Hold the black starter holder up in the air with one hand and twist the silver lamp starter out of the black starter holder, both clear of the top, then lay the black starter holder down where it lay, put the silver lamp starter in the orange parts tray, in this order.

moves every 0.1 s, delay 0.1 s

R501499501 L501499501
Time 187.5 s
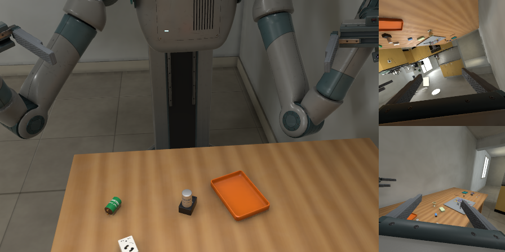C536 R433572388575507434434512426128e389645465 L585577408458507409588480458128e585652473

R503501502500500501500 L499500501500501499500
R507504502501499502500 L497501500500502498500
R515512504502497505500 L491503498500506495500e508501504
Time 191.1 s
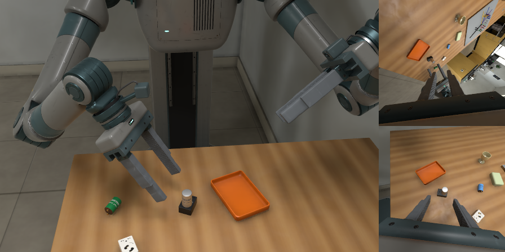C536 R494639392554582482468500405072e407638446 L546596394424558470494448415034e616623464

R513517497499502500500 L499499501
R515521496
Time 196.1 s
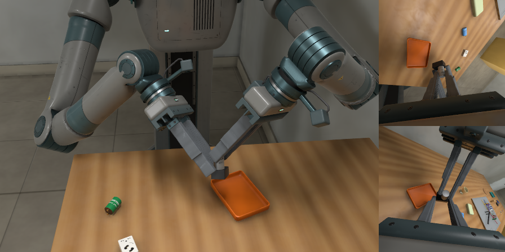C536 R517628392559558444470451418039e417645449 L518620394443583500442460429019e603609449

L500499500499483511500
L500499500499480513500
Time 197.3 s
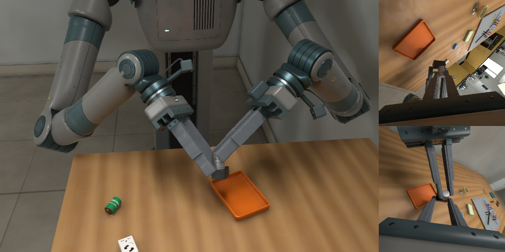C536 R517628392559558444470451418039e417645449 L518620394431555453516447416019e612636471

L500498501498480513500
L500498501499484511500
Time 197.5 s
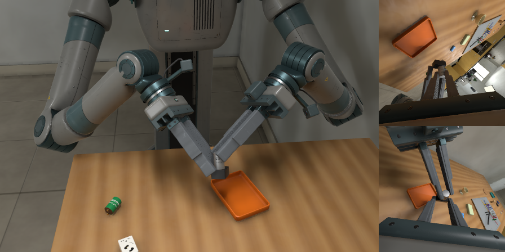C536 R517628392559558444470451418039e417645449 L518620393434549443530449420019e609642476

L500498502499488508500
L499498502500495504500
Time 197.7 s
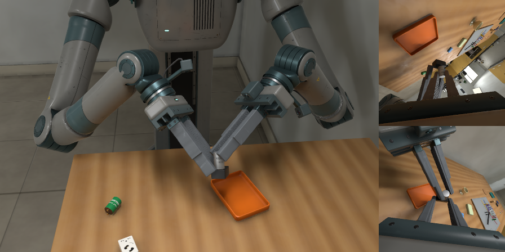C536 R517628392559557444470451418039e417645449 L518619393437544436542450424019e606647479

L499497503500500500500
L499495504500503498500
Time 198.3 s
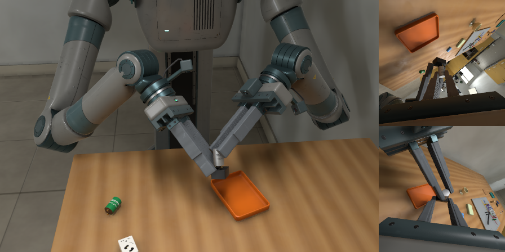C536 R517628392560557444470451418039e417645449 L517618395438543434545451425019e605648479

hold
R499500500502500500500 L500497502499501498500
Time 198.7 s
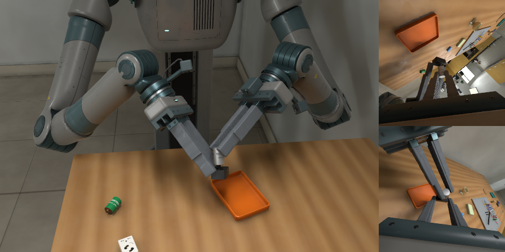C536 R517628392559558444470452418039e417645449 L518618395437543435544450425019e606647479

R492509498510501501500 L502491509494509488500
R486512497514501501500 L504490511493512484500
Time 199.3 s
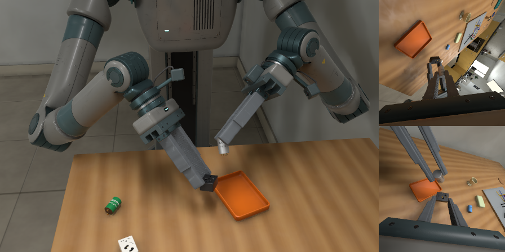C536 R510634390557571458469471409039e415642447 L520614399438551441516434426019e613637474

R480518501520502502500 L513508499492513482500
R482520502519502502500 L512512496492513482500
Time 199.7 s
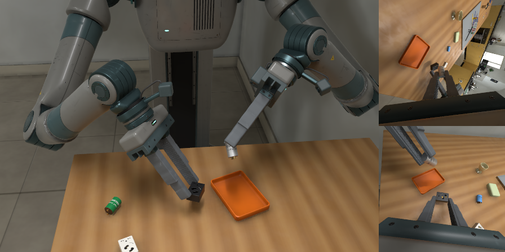C536 R504640390555579474467492406039e413640446 L524617398440559445490427432019e620630472

R491522501507501501500 L509512495492512483500
R494518501 L507509496494510487500
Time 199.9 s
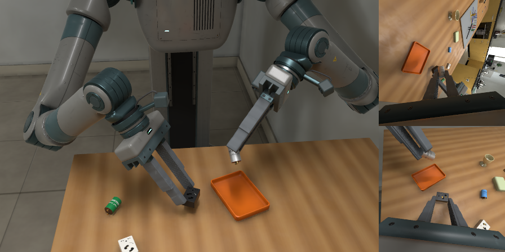C536 R502644390554581480467499406039e413640446 L526619397443562447478426437019e622627471

R497514501501500500525 L505507498496507491500
L503503499497504495500
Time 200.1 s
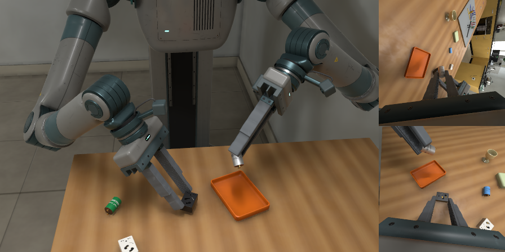C536 R501647390554582481466500406044e412641447 L527621396444565448468425441019e623624471

hold
hold
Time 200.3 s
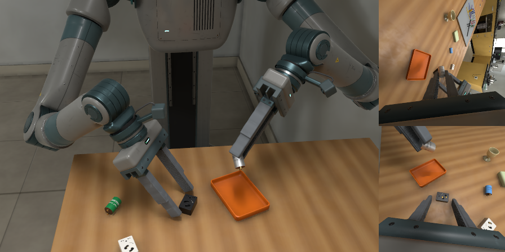C536 R501649390554582481467500406064e412642448 L527622396445565448465425443019e624623471

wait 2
R498495502 L499500501499501498500
R495489503 L500502501498503495500
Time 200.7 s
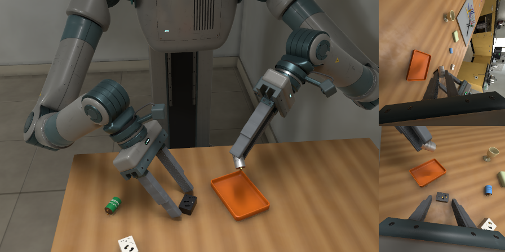C536 R501649390554582481467500406064e412642448 L527622396445565448465425444019e624623471

R489477504 L500505501496506491500
R484466506 L501508501494509487500
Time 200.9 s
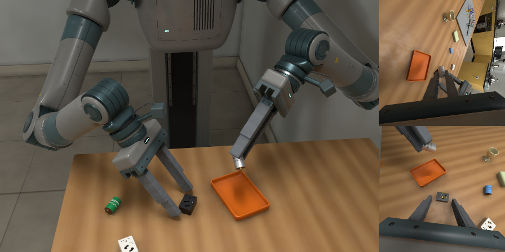C536 R500648390554582481467500406064e411642448 L527622396446566448463426445019e624623470

R479455508e478471485 L501511502493512484500
R475449510e467459483 L502512502492513482500
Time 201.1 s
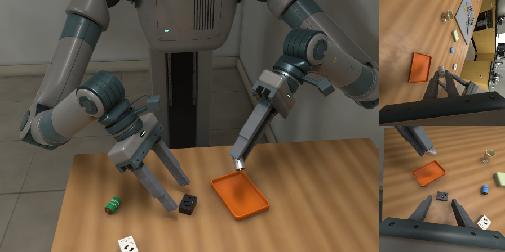C536 R498643391554582481466500406064e410640447 L527624396448568448456427449019e624622469

R474449510e463454484 L502512501492513482500
R476454510e469460488 L502512501492513482500
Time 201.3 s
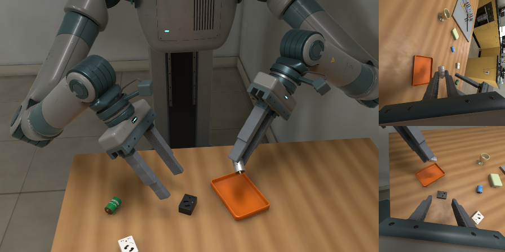C536 R494635392554582480466500406064e405634444 L528626396451571449445429456019e624620468

R481465508e478470492 L502512501492514482500
R488476506e485479495 L502512501492514481500
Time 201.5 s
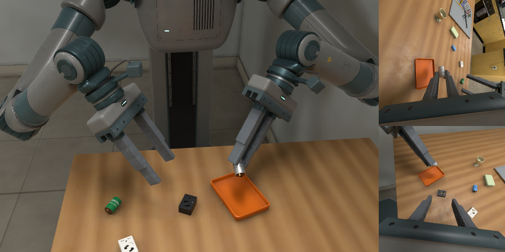C536 R490627394554582480466499406064e399626442 L528628396454573449435434463019e624618467

R493487504e491487497 L502512501492514481500
L502512501491513482500
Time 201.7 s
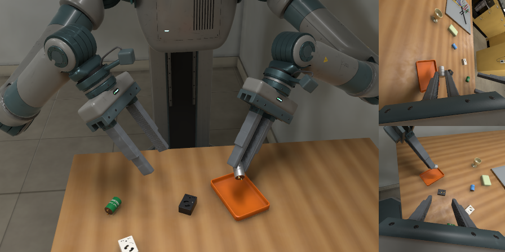C536 R487622395554582480466500406064e396622441 L528630396458575449425440472019e624616466

L502511500491513482500
L502511500491513482500
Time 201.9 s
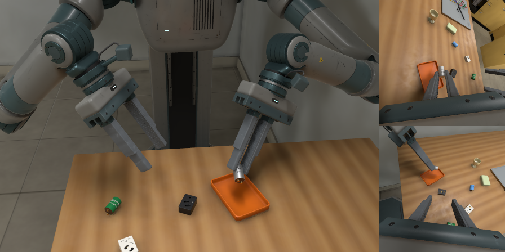C536 R486621395554582481466500406064e394621441 L529632396462577449417447481019e624614465

L502511500492514481500
L502511500492514481500
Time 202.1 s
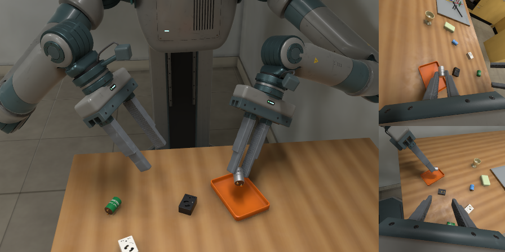C536 R486621395554582481466500406064e394621441 L529634396466578447411455490019e623613464

L502511501492514481500
L503511500491513482500
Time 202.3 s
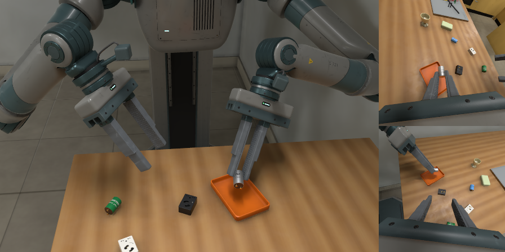C536 R486621395554582481467500406064e394621441 L529636396471579446406465500019e623612462

L503511500491513482500
L502512500492513482500
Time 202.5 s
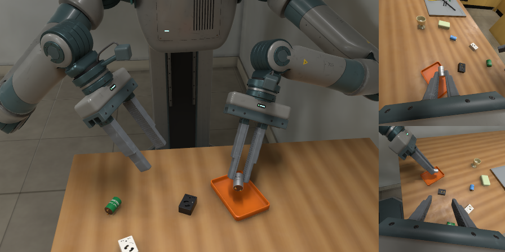C536 R486621395554582481467500406064e394621441 L530638396475579444403476509019e622610461

L502514500493512484500
L501518501494510486500
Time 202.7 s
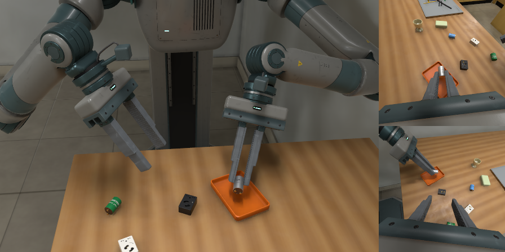C536 R486621395554582481467500406064e394621441 L530640395479579442402486517019e622609461

L501518501496507491500
L500516501
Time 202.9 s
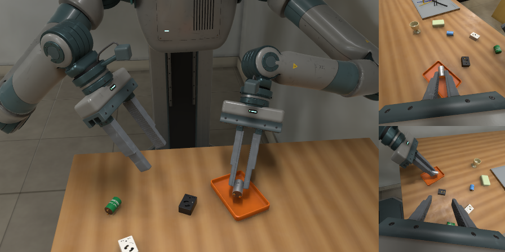C536 R486621395554582481467500406064e394621441 L530643395482578441403495524019e621609460

L500510501
L500505501499500500500
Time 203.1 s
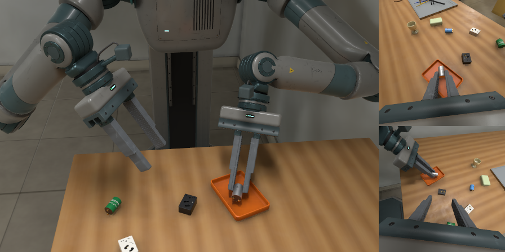C536 R486621395554582481467500406064e394621441 L530646395483578440404500527019e621611460

hold
hold
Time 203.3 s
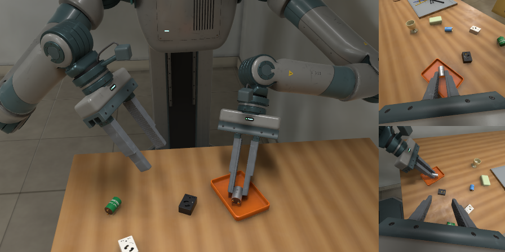C536 R486621395554582481467500406064e394621441 L530648395483578440404500527019e621611461

hold
L501499501500500500513
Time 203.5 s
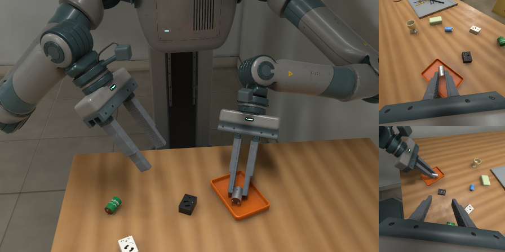C536 R486621395554582481467500406064e394621441 L530648395483578439404500527019e621612461

hold
hold
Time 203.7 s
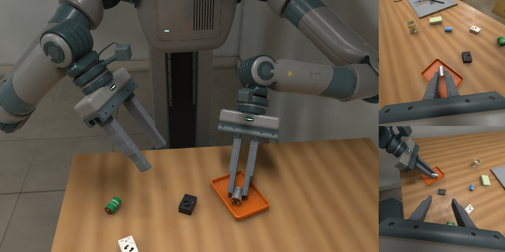C536 R486621395554582481467500406064e394621441 L530648395483578439404500527027e621612461

hold
L500498501
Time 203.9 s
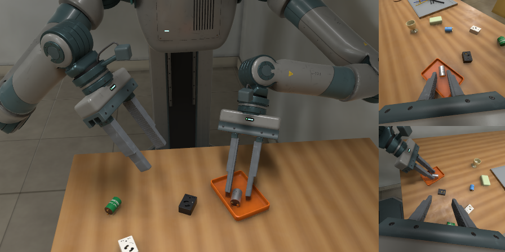C536 R486621395554582481467500406064e394621441 L530648395483578439404500527032e621612461

L500495502
L500489503e501490496
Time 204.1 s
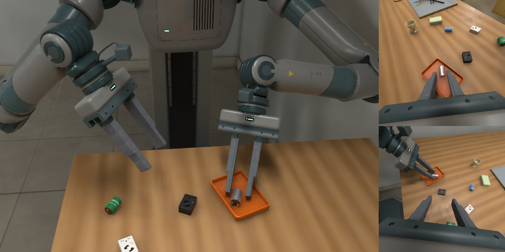C536 R486621395554582481467500406064e394621441 L530648395483578439404500527032e621612461

L501478505e501485494
L502467507e503480493
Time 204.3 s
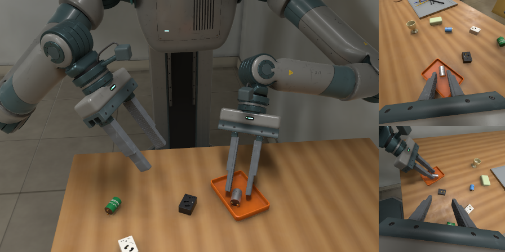C536 R486621395554582481467500406064e394621441 L530647396483578439404500527032e621611461

L503456511e503476492
L504450514e503471491
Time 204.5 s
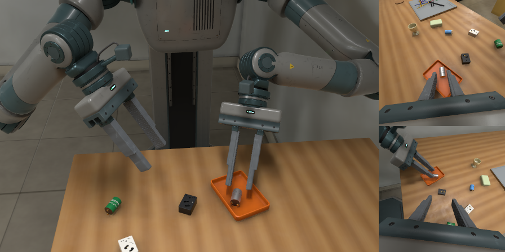C536 R486621395554582481467500406064e394621441 L531642396483578439404500527032e622608460

L504450515
L504456515
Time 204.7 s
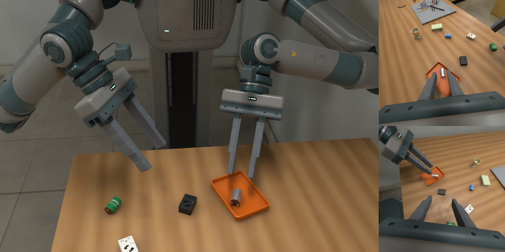C536 R486621395554582481467500406064e394621441 L531634398483577439404500527032e622603458

L503466512
L503477509
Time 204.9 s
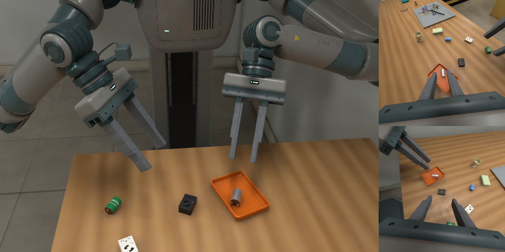C536 R486621395554582481467500406064e394621441 L532626401483578439404500527032e623598457

L502487506
L501494503
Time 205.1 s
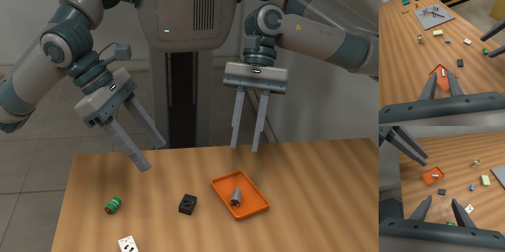C536 R486621395554582481467500406064e394621441 L532622402483578439404500527032e623596456

hold
hold
